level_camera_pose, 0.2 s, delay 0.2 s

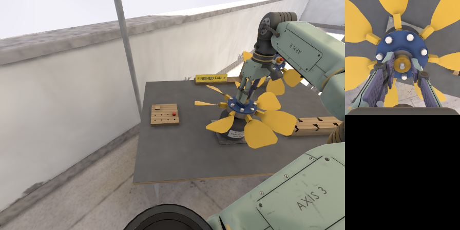R 300 336 469, 0 100 0, 93 0 38, 30. Base. Camera 559, 0 69 73, 100 0 0
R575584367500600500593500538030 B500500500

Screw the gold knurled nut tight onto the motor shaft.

R575584367499600500574501568041
